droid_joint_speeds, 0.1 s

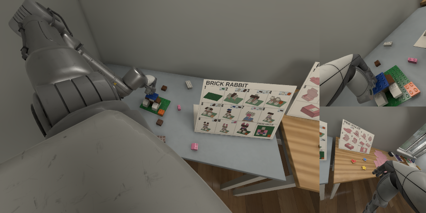R joints 23 47 -4 125 40 -100 34, 589 -381 355, 0 0 -100, 100 -2 0, 104, tips 9 -10 133, 25 112 135, 7 113 135, -11 113 131. L joints -13 91 -47 120 -5 -45 118, 373 539 114, 0 0 -100, -86 -51 0, 0, tips 22 -48 87, 19 -51 134, 7 -47 80, -11 -43 72. Torso joints 828. Base. Head 55 55. Camera 95 60 766, 33 47 -82, 82 -57 0

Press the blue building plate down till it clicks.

[0.00, 0.00, 0.00, 0.00, 0.00, 0.00, 0.00, 0.00, 0.000, 0.000, 0.000, 0.000, 0.000, 0.000, 0.000, 0.000, 0.000, 0.000, 0.000, 0.000, 0.04, -0.12, -0.03, -0.08, -0.02, -0.02, -0.06, 1.00, 0.000, 0.000, 0.000, 0.000, 0.000, 0.000, 0.000, 0.000, 0.000, 0.000, 0.000, 0.000, 0.000, 0.000, 0.000, 0.00, 0.00, 0.00]
